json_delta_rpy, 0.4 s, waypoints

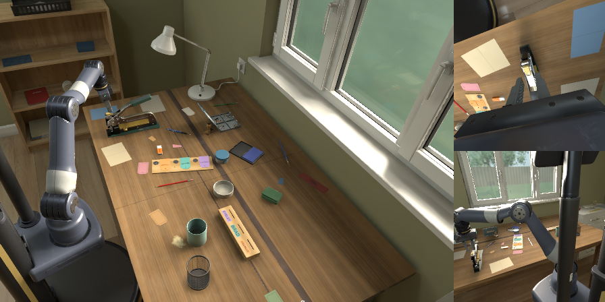R 451 408 916, 12 -4 -99, 21 98 -1, 26. Base. Camera -12 -1048 1929, 49 57 -66, 79 -61 5

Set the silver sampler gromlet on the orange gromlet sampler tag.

{"arm": {"position": {"x": 9.3, "y": -2.0, "z": 12.7}, "rotation": {"roll": -0.2, "pitch": -1.1, "yaw": 0.0}}}
